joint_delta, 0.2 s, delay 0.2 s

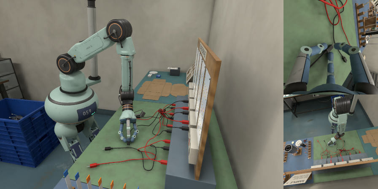R joints -17 49 128 65 -54 62, 432 -44 23, 49 -60 -63, -45 -80 40, 22, tips 0 -19 147, 16 10 147, -17 9 146. Torso joints 283. Base. Camera 860 -543 556, -52 75 -40, 82 57 -1

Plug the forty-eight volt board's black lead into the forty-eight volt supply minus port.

R508510493489500504489t500506499i495497499m504498500 B500500500
